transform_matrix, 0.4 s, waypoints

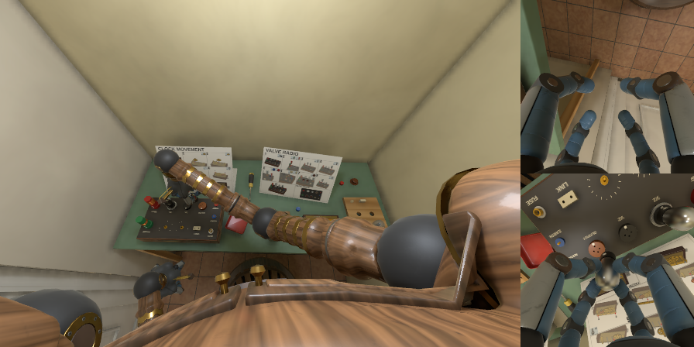R 535 248 218, 3 2 -100, 100 9 4, 30, tips 0 -25 178, 25 0 178, 0 24 178, -24 0 179. L 214 392 35, 15 16 -98, -72 -66 -22, 59, tips 0 40 179, 39 0 179, 0 -39 179, -39 0 179. Base. Camera 101 -10 991, 53 -10 -84, -19 -98 0
right matrix: -0.091 0.995 0.034 0.535 0.996 0.090 0.023 0.248 0.020 0.036 -0.999 0.218; gripper: 0.030; thumb: 0.000 -0.025 0.178; index: 0.025 0.000 0.178; middle: 0.000 0.024 0.178; ring: -0.024 0.000 0.179
left matrix: 0.677 -0.721 0.148 0.214 -0.736 -0.658 0.158 0.392 -0.016 -0.216 -0.976 0.035; gripper: 0.059; thumb: 0.000 0.040 0.179; index: 0.039 0.000 0.179; middle: 0.000 -0.039 0.179; ring: -0.039 0.000 0.179
base: 0.000 0.000 0.000

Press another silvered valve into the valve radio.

right matrix: -0.142 0.990 -0.001 0.543 0.990 0.142 -0.005 0.314 -0.004 -0.002 -1.000 0.212; gripper: 0.015; thumb: 0.000 -0.008 0.170; index: 0.003 -0.001 0.166; middle: -0.002 0.001 0.166; ring: 0.001 0.000 0.164
left matrix: 0.676 -0.721 0.149 0.214 -0.736 -0.658 0.157 0.392 -0.016 -0.216 -0.976 0.034; gripper: 0.060; index: 0.040 0.000 0.179; middle: 0.000 -0.040 0.179; ring: -0.040 0.000 0.179
